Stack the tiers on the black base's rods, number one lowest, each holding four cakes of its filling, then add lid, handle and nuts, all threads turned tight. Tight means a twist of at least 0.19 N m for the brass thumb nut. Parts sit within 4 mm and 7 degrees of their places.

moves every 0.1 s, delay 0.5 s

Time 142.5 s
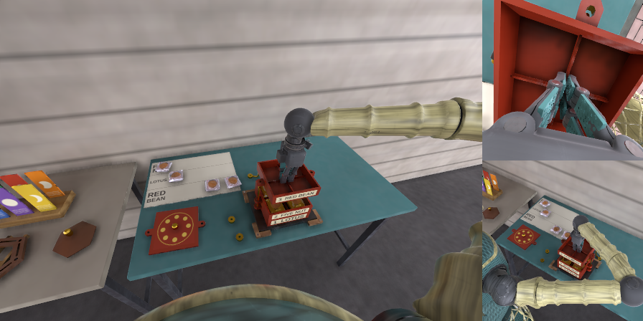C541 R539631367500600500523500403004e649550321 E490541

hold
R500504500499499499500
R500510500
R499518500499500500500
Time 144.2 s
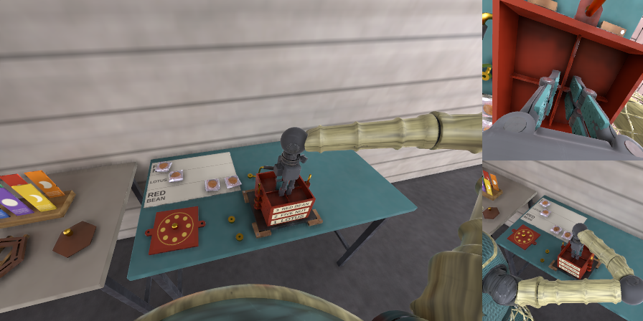C541 R539647367500600498523498403021e647556325 E490541

R500486500
R498472500
R494463502
R482464511501499500500
R469473519501498500518
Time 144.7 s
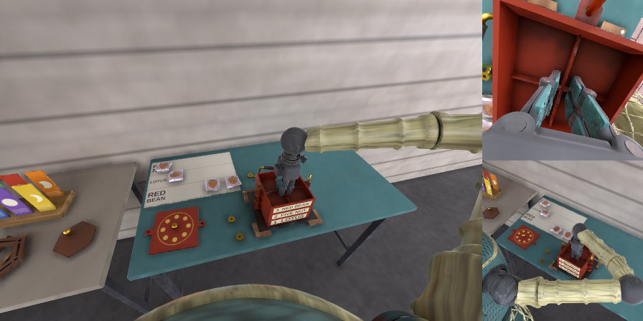C541 R539647367500600498523498403021e647556325 E490541

R460485525501497500500e464486531
R457495527501497500540
R457504527500497500500
R457510526500497500518
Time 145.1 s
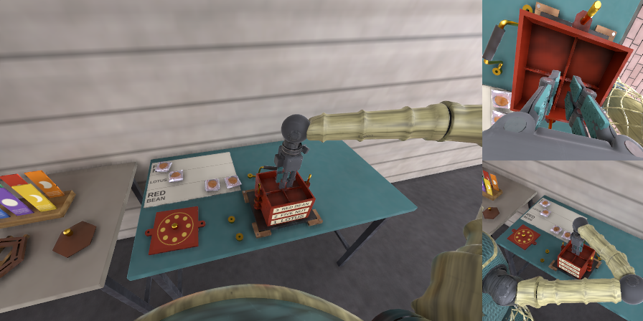C541 R537635368500600499524499403021e647551324 E490541

R457515526501497500500
R459518525501497500500
R461523524501497501500
R464528523501497501500
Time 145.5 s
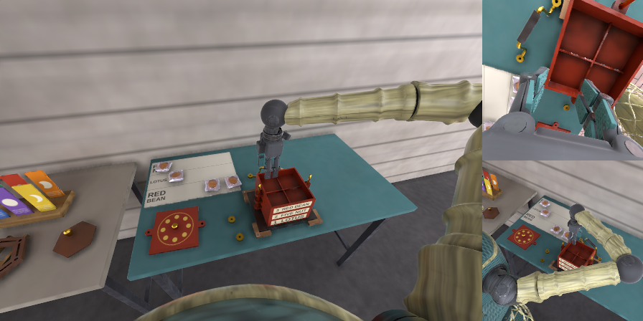C541 R520629378500600500528500404062e633545335 E490541

R468534521e466520522
R472538518501498500500
R479541513501497501500
R486540508501497501500
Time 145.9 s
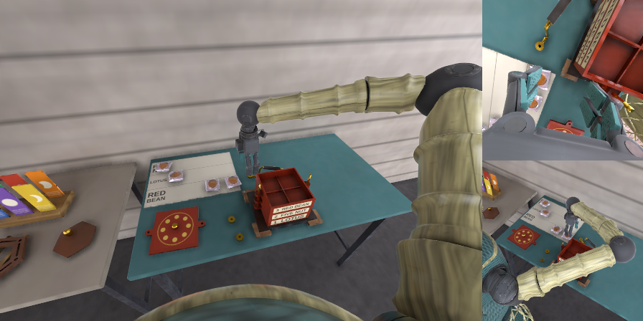C541 R502636390501600499532499405078e613544349 E490541

R494531504
R498520501
R500510500
R501504500500500500500
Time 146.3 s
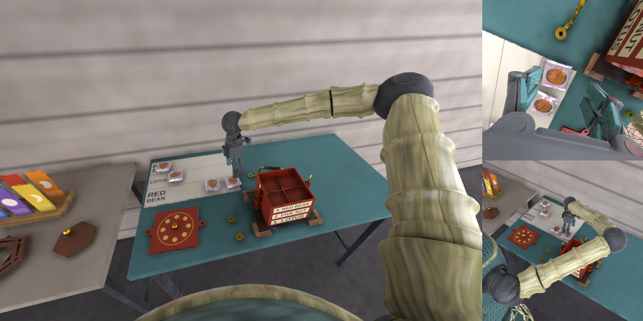C541 R488651398501600500535499406078e597551359 E490541

R501500500
hold
R500501499
R500507499
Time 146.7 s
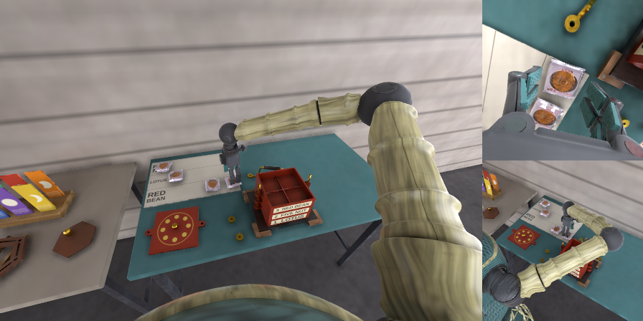C541 R486663400500600500537500407078e591558362 E490541

R501513499500501500500
R501516500
R500516500
R499510499
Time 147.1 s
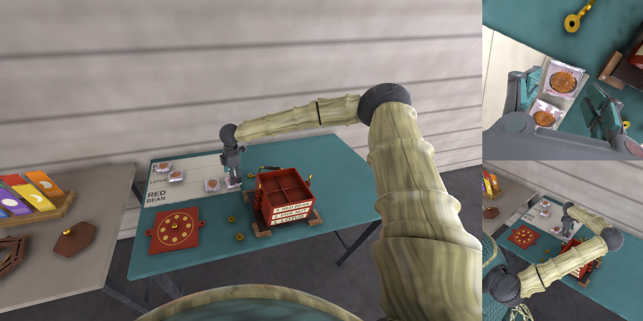C541 R486663400500600500537500407078e591558363 E490541

hold
hold
R500499500500500500472
hold
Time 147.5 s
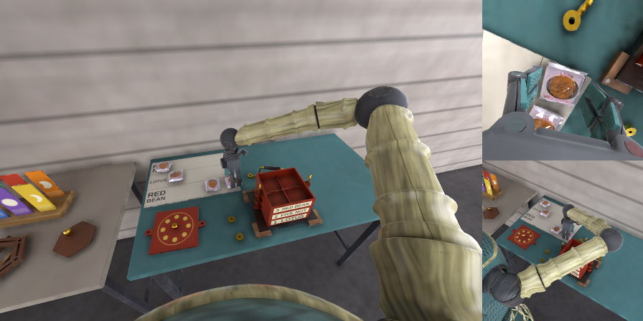C541 R486669400500600500536500407078e591561363 E490541

hold
hold
hold
hold
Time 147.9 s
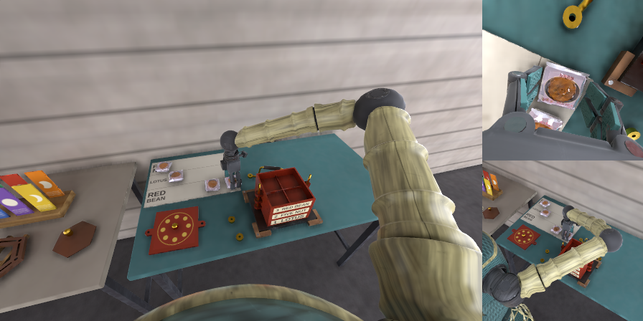C541 R486670399500600500536500407077e590562364 E490541

hold
hold
hold
hold
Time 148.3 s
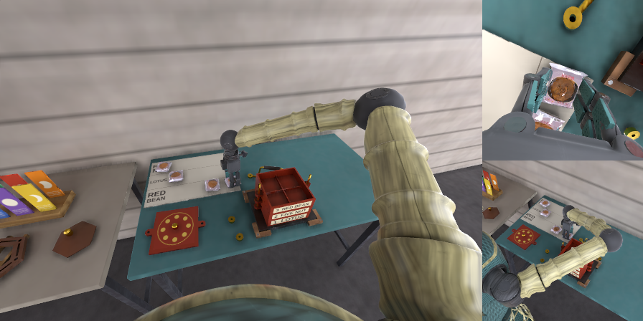C541 R486670400500600500536500407052e590562364 E490541

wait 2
R500494499
R500486499
R500476499500497500500
R501468499500493500500
R504466498500488500500
R507470496500484500500e514490493
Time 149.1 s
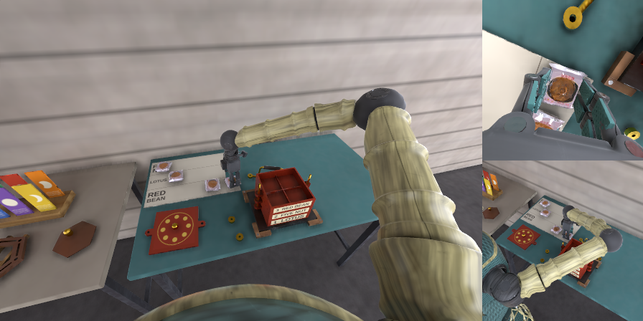C541 R486670399500600500536500407052e590562364 E490541

R510472494500482500500
R511473493500482500500
R513473492500482499500
R515474491499482499500
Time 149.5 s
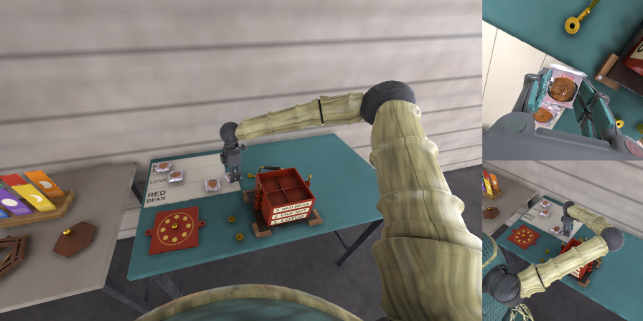C541 R487659399500600500543500410051e592557362 E490541

R517477490499482500500
R518478489500482500500
R519479488500482499500
R519480488500482499500
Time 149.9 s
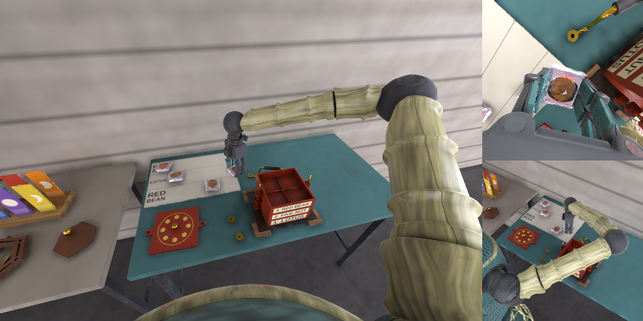C541 R491647396499600501566501425051e599552358 E490541

R520482487499482500500
R522484487499482500500
R523485486500482499500e526502484
R523487486500482499500
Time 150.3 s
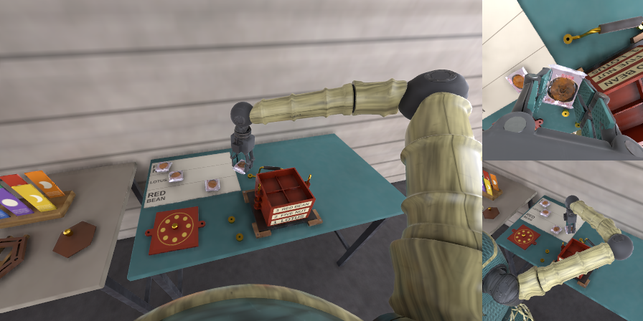C541 R499637392499600501584501446051e608548353 E490541

R524490485499482499500
R525492485499482500500
R526497485500482500500
R525502485500483499500
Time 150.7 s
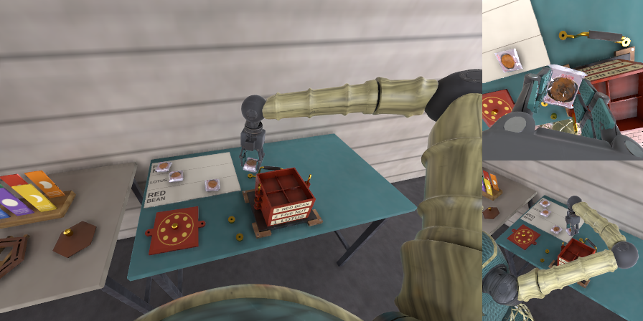C541 R509629386499600500596501471051e619546346 E490541

R521511487499483499500
R516518490499485500500
R509520494500491500500
R503516497
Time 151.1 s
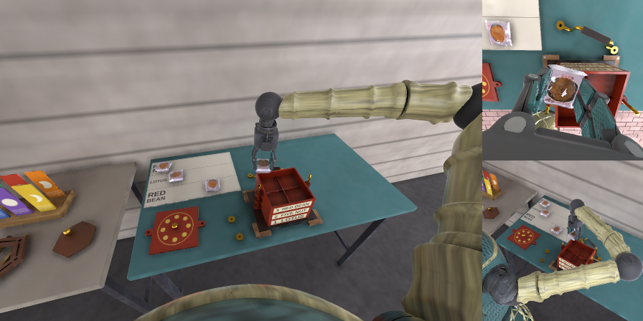C541 R520625380499600500600501499051e630548339 E490541

R499508499
R499502500
hold
hold
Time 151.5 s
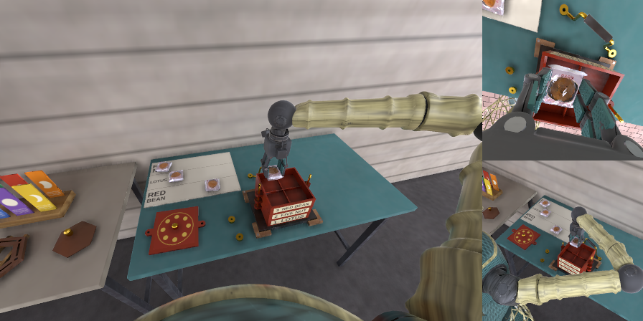C541 R528630375499600500598501522051e639552332 E490541

hold
hold
R499505500
R499511500
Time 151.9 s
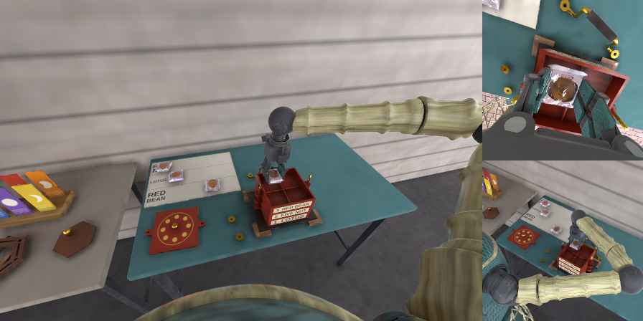C541 R529634375500600500597500523051e640554332 E490541

R499518500
R499522500
R499519499
R499513499500501500509e499508503
R499507499
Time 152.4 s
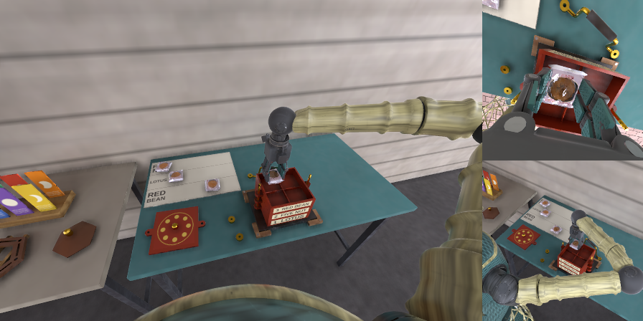C541 R529634375500600500597500523051e640554332 E490541

R500502500500500500500
hold
R500500500500500501500
R500498500498500508500
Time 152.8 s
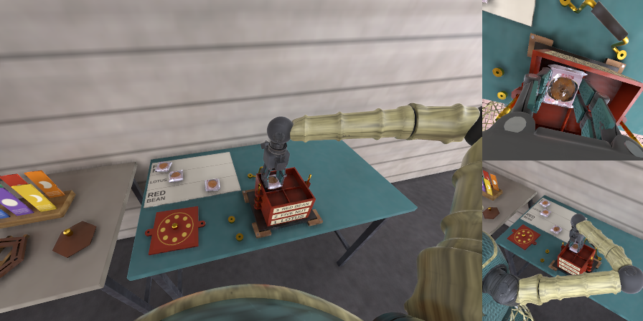C541 R528643375500600500597500523051e639557334 E490541

R501495500496500515505
R503493500496500518500
R501492500496500517500
R496494499498500511500
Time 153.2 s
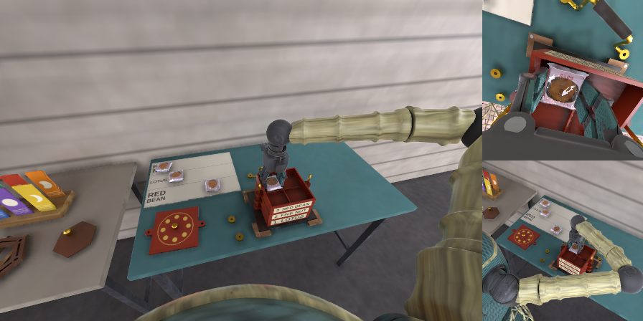C541 R528645375500600500597500522060e639558335 E490541

R492498498
hold
hold
R500500500
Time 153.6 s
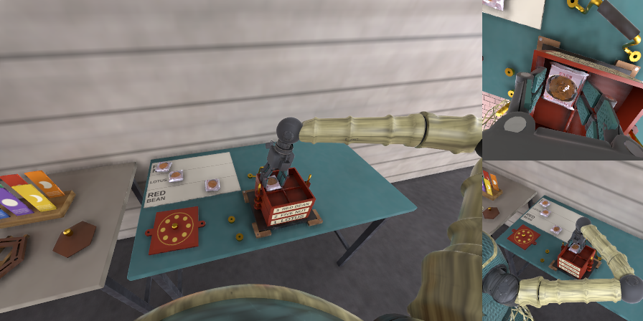C541 R529643375483598496596518522065e646563328 E490541

hold
hold
hold
hold
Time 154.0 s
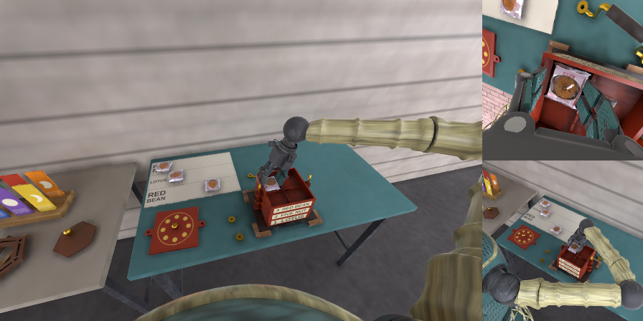C541 R527641374473596494594527521065e649565325 E490541

hold
hold
R499492499
R499483499
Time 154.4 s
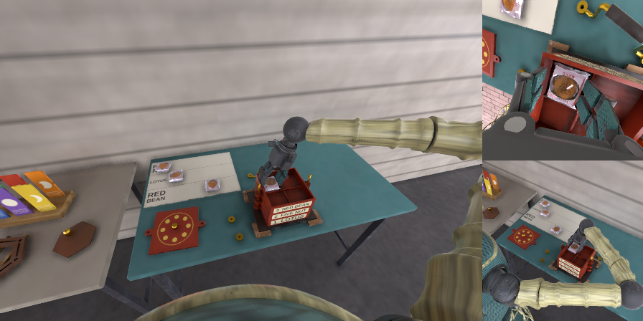C541 R527641374473596494594528521065e649565325 E490541

R495476501500503497500
R490473503500506493500
R481479506499511491500
R475487508499515491500e468482527
R473495508499517491500
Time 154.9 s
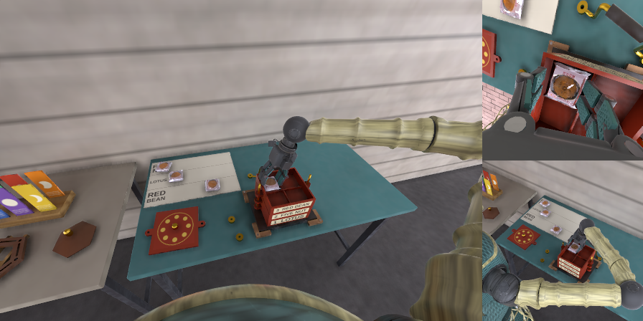C541 R527640374473596494594528521065e649564325 E490541

R473499508500517491506
R473502509501517491500
R472504508501517492500
R472506508501518494500
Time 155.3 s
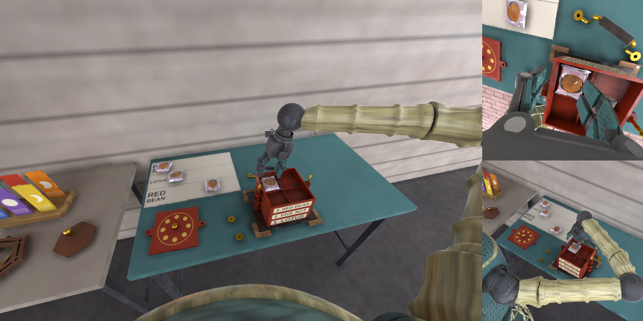C541 R523630376481598496597520512065e643557330 E490541

R472507508501518496507
R471509508501518499500
R471510508500519500500
R471511509500519500500
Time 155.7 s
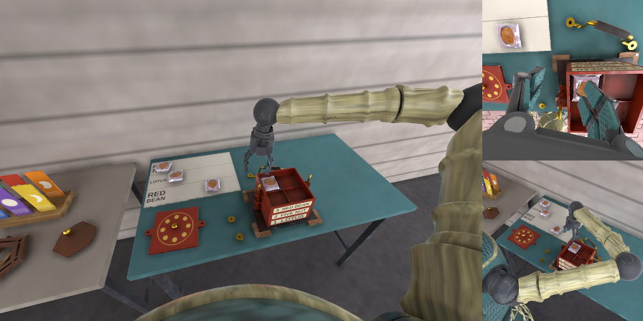C541 R511629379494600498599506486072e627549342 E490541

R471512509501519501500
R472513508501519501500
R473514508500519500500
R473515508500519500500
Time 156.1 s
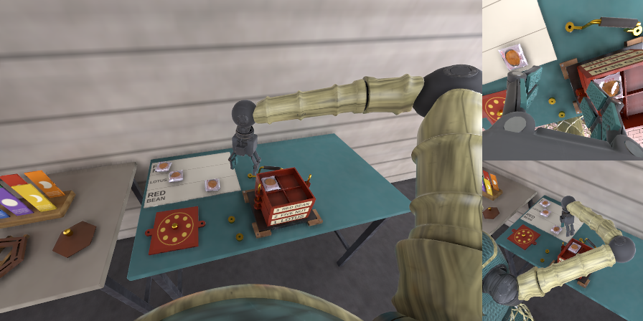C541 R499633383500600500592500460078e611545350 E490541

R473516508501519501500
R474517507501519501500
R475518507500519500500e475510510
R476520507500519500500
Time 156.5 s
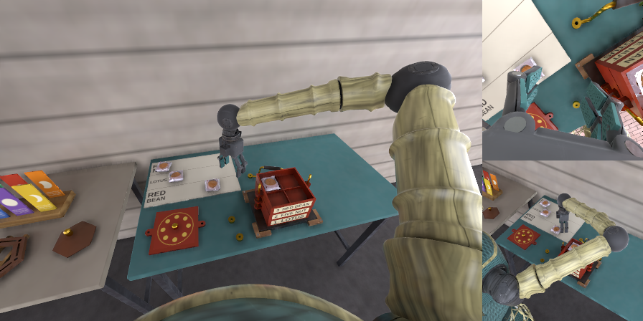C541 R486638387500600500576500435078e598545357 E490541

R477522507501519501500
R481524505501518501500
R485525504501516500500
R490524503501510500500
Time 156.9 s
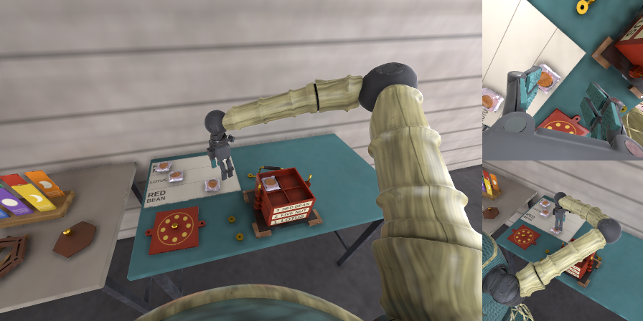C541 R474645390500600500553500415078e585547362 E490541

R495518501
R499509500
R500503499500500501500
hold
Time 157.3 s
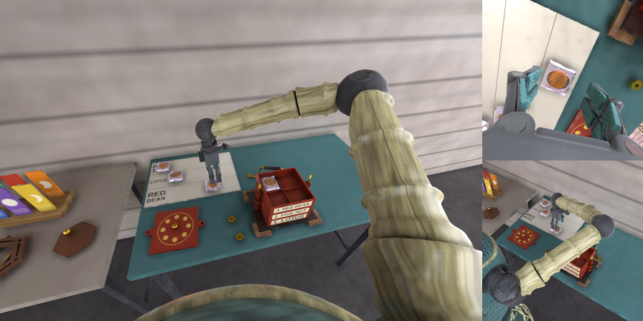C541 R465655393500600500527500404078e573552366 E490541

hold
R501507500
R501514499
R500518499
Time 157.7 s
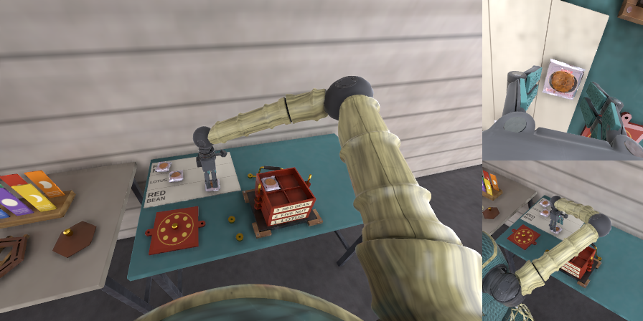C541 R462663394500600500518500402078e569556367 E490541

R499516500
R499509500
R500503499
hold
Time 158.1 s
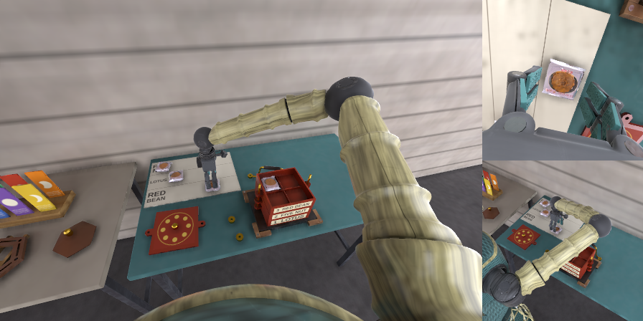C541 R462664394500600500518500402078e569557367 E490541

R500500500500500500472
hold
hold
R500500499
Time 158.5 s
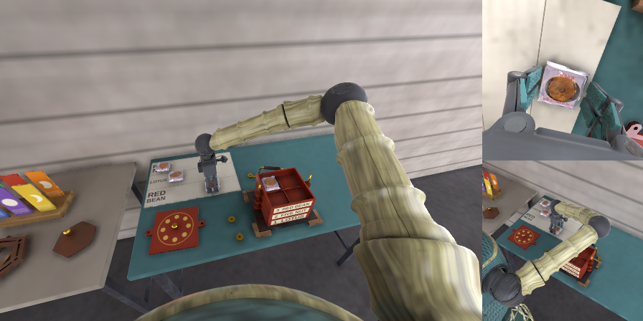C541 R462671394500600500518500402078e568560368 E490541

hold
hold
R500501499500500500496
hold
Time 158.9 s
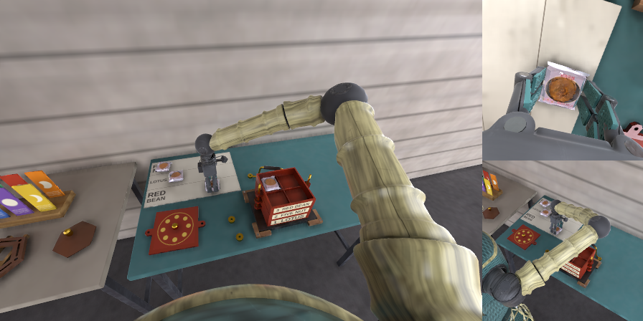C541 R462671394500600500518500402058e568560368 E490541

hold
hold
hold
hold
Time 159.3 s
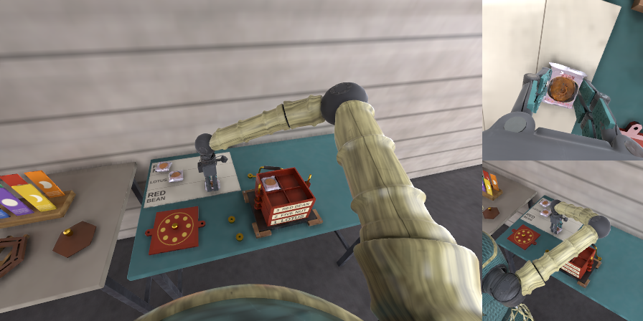C541 R462670394500600500518500402053e568560368 E490541

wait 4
R500493500
R501484500
R503471499500497500500
R506463498500493499500
R512461498500488499500
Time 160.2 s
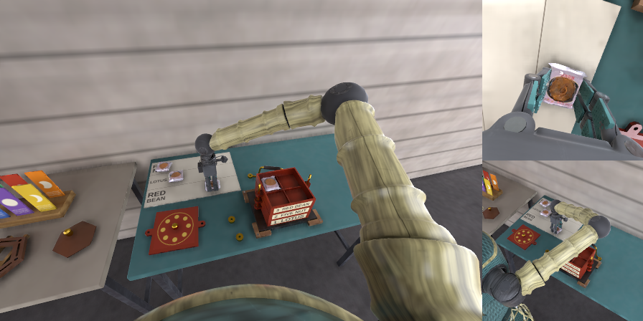C541 R462671394499600500518501402051e568560368 E490541

R518466496499484500500
R524470496499481500500
R527472495500481500500
R529475494500481499500
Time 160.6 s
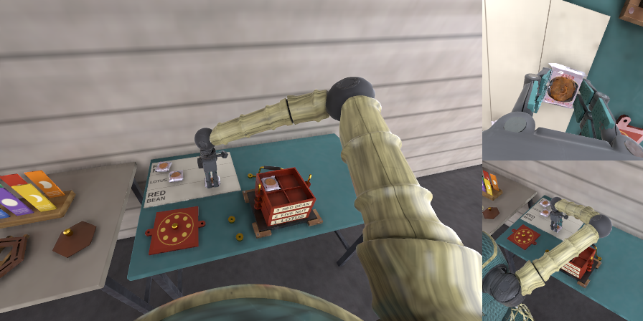C541 R463662393499600500521501402051e570556367 E490541

R530477494500481499500
R532479494499481500500e535497487
R534481494499481500500e536499486
R535482494500481499500e534498485
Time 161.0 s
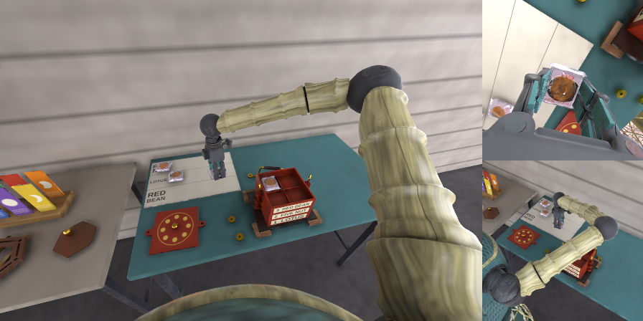C541 R472647392500600500545500411051e580548363 E490541

R534484493500481499500
R535486493499482499500
R536487494499482499500
R536488493500481500500
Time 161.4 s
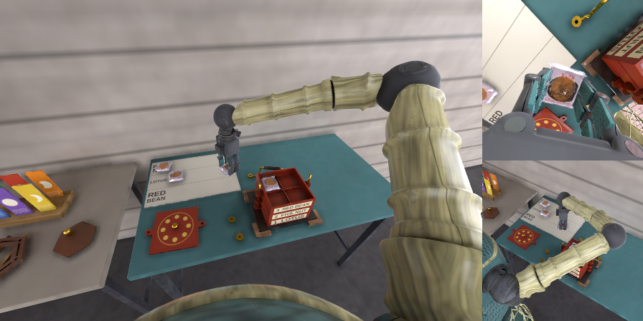C541 R486637389499600500569501427051e595545358 E490541

R536489493500481500500
R537490493500481499500
R537492493499481499500
R537495493499482499500
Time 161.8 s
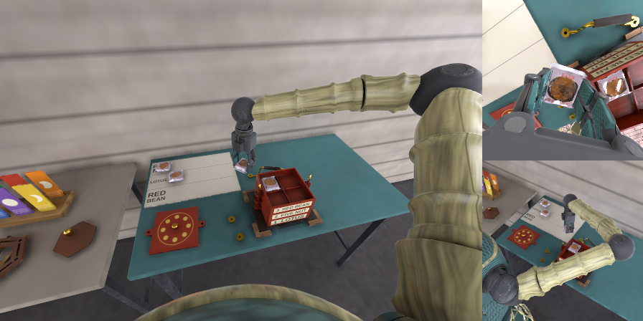C541 R501631387500600500587500450051e611544350 E490541

R538497493500482499500e532513476
R538499493500481499500
R537503493500481500500
R534510494500483500500
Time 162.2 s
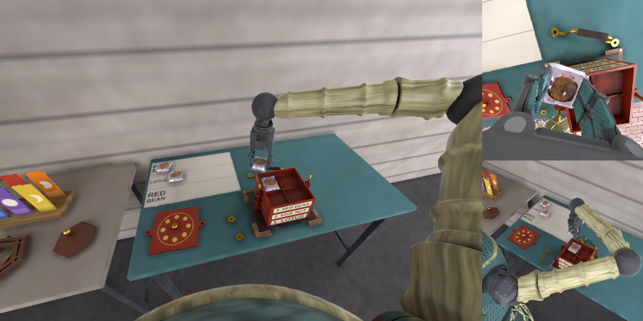C541 R518626384500600500597500477051e626546341 E490541

R529517494499486499500
R518519496499491499500
R506517499
R500509500
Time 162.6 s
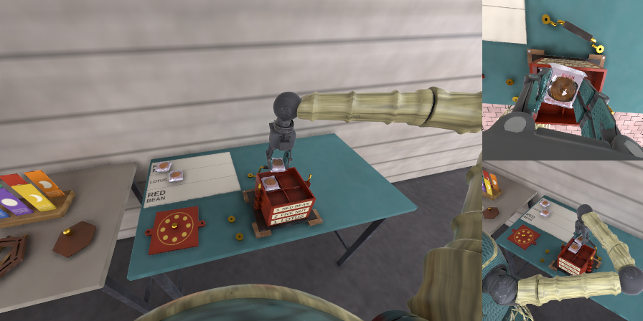C541 R534625381500600500600500506051e641550330 E490541

hold
R499500499
hold
hold
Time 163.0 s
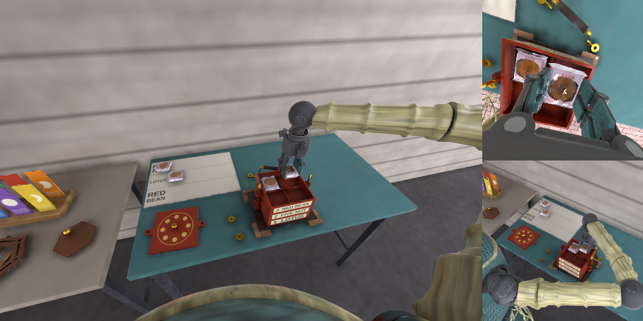C541 R545632379499600500597501524051e650556322 E490541

hold
hold
R500499500
R500501500
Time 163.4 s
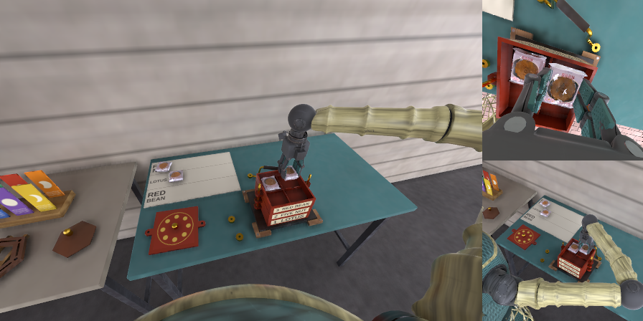C541 R545634379500600500597500523051e650557322 E490541

R500506500500501500500
R500512500
R499518500
R499520500
R499517500501500500500
R499511499501500500510
R500505499
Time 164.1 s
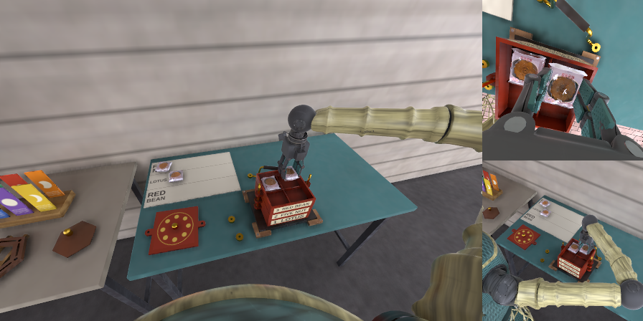C541 R545635379500600500597500523051e650557322 E490541

hold
hold
R499499500500500497500
R498496500502500490500e488492513
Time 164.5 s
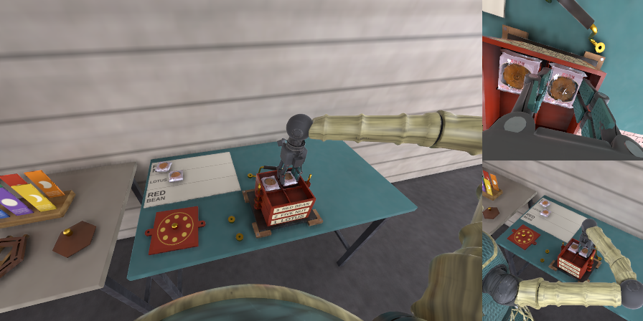C541 R545643379500600500597500523051e649559323 E490541

R497493499504500484505
R497491499504500482500
R500491500504500485500
R505495501502500492500
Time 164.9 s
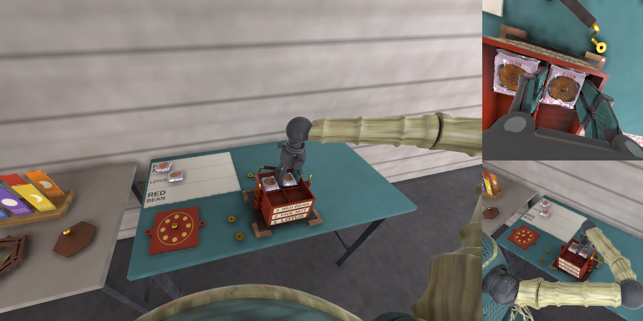C541 R545644379500600500597500523061e649560324 E490541

R507499501
R505500501500500499500
hold
hold
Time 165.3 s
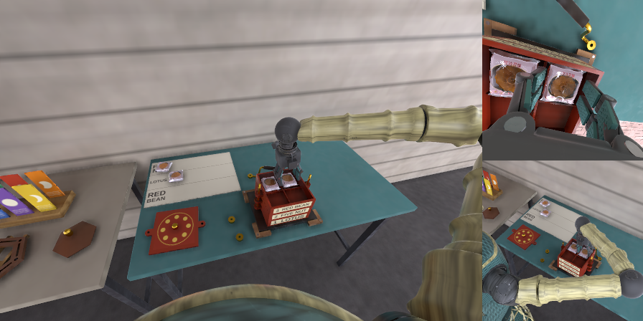C541 R545642379519598504595480522066e641555331 E490541

hold
hold
hold
hold
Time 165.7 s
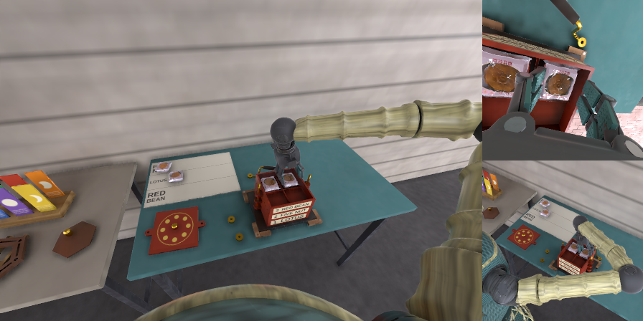C541 R547641379527596506594473522066e639553332 E490541

hold
hold
hold
R499493500
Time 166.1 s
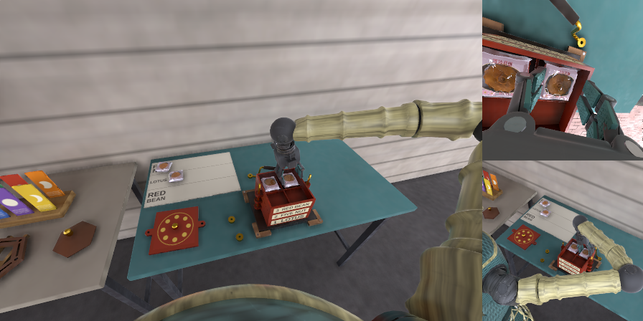C541 R547641379527596506594472522066e639553332 E490541

R497485500500500501500
R484480502499500505500
R469480506498500510500
R456487510497500513500e486501513
R448495512496499514500e481505519
